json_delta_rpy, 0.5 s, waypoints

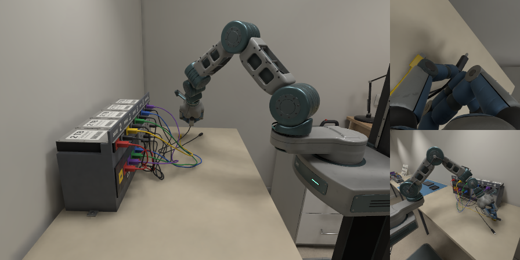R 491 -483 82, -1 -64 -77, -100 1 0, 0, tips 0 -5 155, -23 0 95, 0 9 155, 16 0 125. Base. Camera 574 665 434, -9 -94 -33, -100 8 3

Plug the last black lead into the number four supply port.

{"arm": {"position": {"x": 5.9, "y": 15.9, "z": 14.3}, "rotation": {"roll": -0.9, "pitch": -0.2, "yaw": 22.2}, "thumb": {"thumb_x": 0.0, "thumb_y": 13.9, "thumb_z": -9.1}, "index": {"index_x": -0.9, "index_y": 0.0, "index_z": 2.7}, "middle": {"middle_x": 0.0, "middle_y": -17.3, "middle_z": -11.3}, "ring": {"ring_x": 3.8, "ring_y": 0.0, "ring_z": -4.8}}, "base": {"forward": 0.1, "left": 0.0, "turn_left": 0.0}}
